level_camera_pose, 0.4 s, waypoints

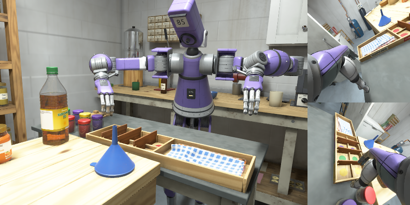R -195 215 933, 0 100 0, 40 0 -92, 69, tips 15 5 124, 21 89 126, 4 88 125, -12 89 121. L 365 171 823, -3 100 -8, 39 9 92, 96, tips 15 12 123, 21 -106 124, 4 -106 125, -12 -107 121. Base. Camera 333, 0 18 98, 100 -3 0
R451554483500600500540500408069t500500500i500500500m500500500r500500500 L591543456497600492539509592096t500500500i500500500m500500500r500500500 B500500500

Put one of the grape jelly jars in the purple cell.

R443553494500600500492500400069
